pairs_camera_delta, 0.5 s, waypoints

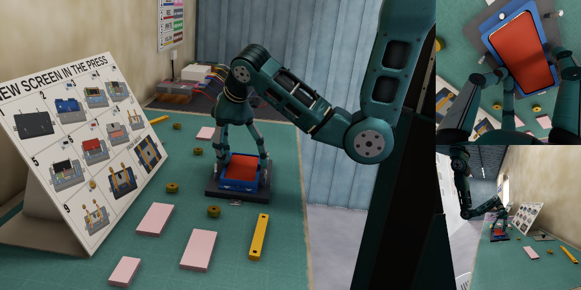R 24 28 889, -8 92 38, 34 38 -86, 53, tips 0 -10 154, 73 42 152, -8 5 152. Base. Camera 408, 5 -93 -37

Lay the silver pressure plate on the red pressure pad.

position x=+2 y=-34 z=-14 grip=+1 thumb thumb_x=+0 thumb_y=+0 thumb_z=-1 index index_x=+0 index_y=+0 index_z=+0 middle middle_x=-1 middle_y=+0 middle_z=+0 | base forward=+0 left=+0 turn_left=+0.0
